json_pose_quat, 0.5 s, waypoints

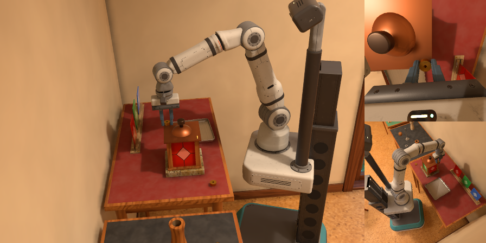R 477 256 186, 1 0 -100, 92 39 1, 26. Base. Camera -48 1533 997, 29 -81 -51, -95 -30 -6
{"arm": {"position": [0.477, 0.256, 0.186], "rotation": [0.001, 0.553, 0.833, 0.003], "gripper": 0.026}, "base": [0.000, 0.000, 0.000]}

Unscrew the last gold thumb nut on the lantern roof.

{"arm": {"position": [0.476, 0.256, 0.186], "rotation": [0.005, -0.006, 1.000, 0.000], "gripper": 0.020}}
